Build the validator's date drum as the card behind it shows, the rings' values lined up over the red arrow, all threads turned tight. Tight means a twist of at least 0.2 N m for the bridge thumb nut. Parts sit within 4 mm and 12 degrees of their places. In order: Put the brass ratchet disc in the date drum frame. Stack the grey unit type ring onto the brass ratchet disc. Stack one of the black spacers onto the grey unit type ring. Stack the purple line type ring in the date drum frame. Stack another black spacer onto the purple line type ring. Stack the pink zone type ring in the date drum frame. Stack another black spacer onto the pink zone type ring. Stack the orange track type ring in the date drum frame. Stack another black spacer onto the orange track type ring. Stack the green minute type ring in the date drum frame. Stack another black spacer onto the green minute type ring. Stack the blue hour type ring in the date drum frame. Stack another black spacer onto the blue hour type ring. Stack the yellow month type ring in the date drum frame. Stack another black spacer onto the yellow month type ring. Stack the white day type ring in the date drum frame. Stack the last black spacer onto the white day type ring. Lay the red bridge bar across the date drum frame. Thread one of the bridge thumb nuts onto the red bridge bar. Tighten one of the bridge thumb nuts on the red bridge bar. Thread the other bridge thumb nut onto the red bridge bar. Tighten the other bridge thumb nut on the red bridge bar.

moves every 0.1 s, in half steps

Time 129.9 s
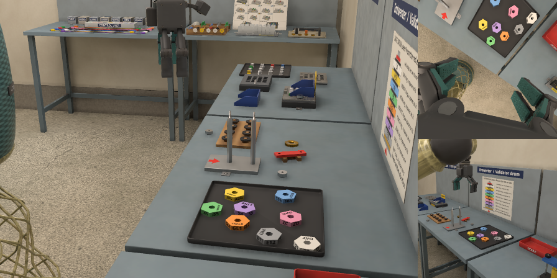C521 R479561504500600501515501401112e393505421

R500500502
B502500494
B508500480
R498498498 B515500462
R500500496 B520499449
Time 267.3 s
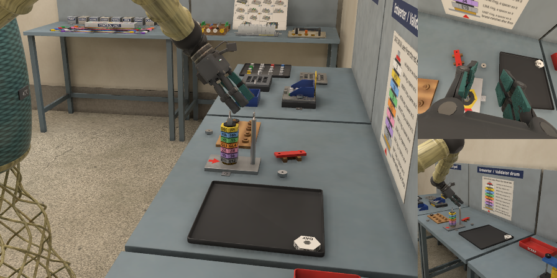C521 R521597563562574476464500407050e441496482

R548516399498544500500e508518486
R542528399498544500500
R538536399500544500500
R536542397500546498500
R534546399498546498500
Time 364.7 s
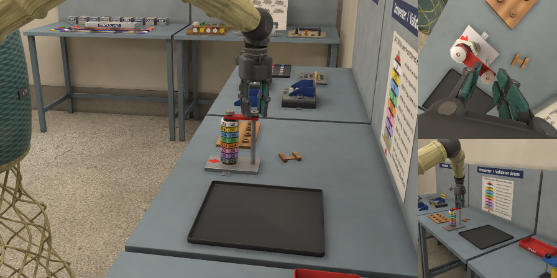C521 R530605573500600500594500534034e449502497

R500500502500390500500
R500498500500390502500
R500500500500392502500
R500500500500392500500
R500500502500394500500
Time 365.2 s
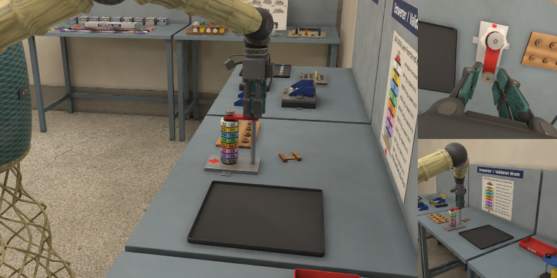C521 R530605573500600500520500598034e452512489

R500500502500394500500
R500500500500392500500
R498500500500392502500
R498500500500394502500
R500500500500394500500
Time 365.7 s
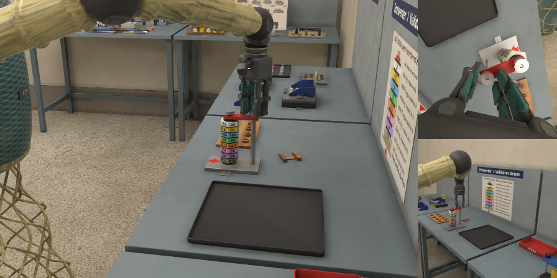C521 R530605573500600500428500569034e455521484

R500500500500396500500
R500500502500398500500
R500500502500398500500
R500500500500396500500
R498500500500396502500
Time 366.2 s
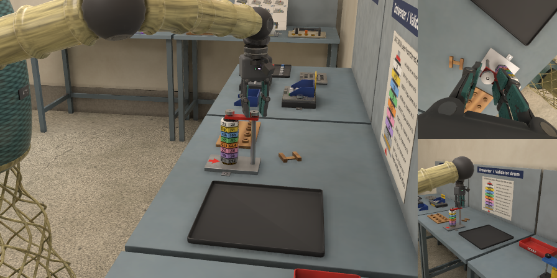C521 R530604573500600500401500488034e456528481

R500500500500398502500
R500500500500398500500
R500500500500398500500
R500500500500400500500
R500500502500406500479
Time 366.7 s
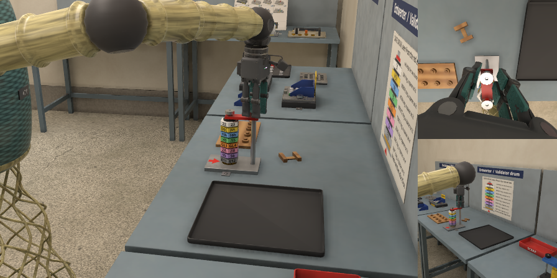C521 R530605573500600500453500412034e457533479

R498500502500434500500
R498500502500472500500
hold
R500498500
hold
hold
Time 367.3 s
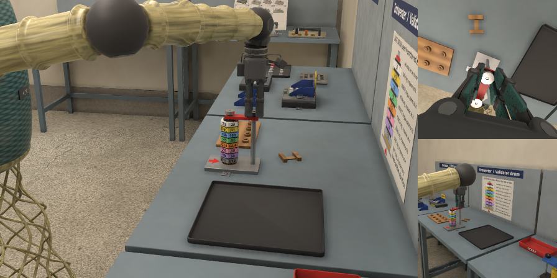C521 R530605573500600500490500401022e457535479

R500498500500540500500
R500498500500580500500
R500498500500598500500
R500498500500602500500
R500498500500602500500
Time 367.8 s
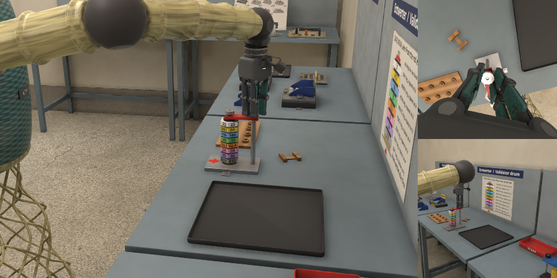C521 R530605573500600500424500435022e456531480

R500498500500602500500
R500498500500602500500
R500498500498602500500
R500498500498604500500
R500498500500604500500
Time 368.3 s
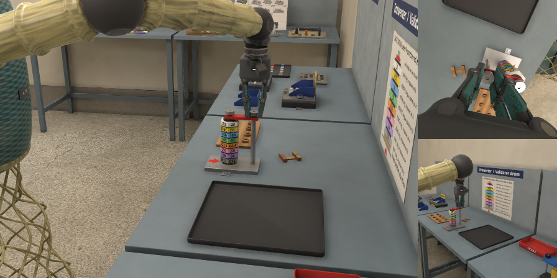C521 R530605573500600500404500526022e455525483

R500498500500602500500
R500500500500604500500
R500500500500606500500
R500500500500608500500
R500500500498608500500
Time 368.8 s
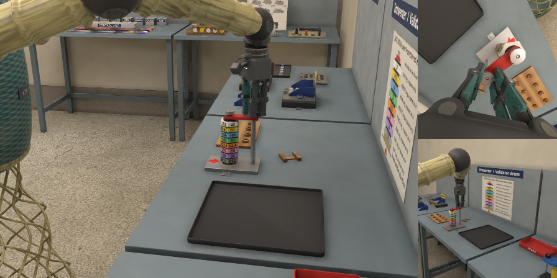C521 R530605573500600501469499595022e454518486

R500500500498608500500
R500500500498608500500
R500500500498608500500
R500500500498610500500
R500500500498610500500
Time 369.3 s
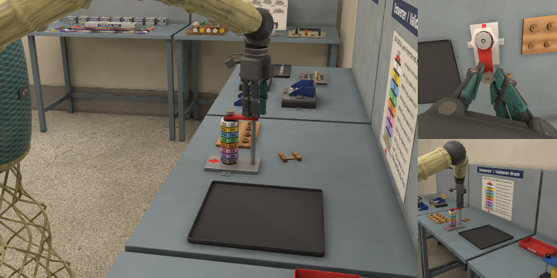C521 R530605573500600500563500578024e452509491

R500500500498606498500
R500500500500596498500
R500500500500560500500
hold
R500498498498506500500
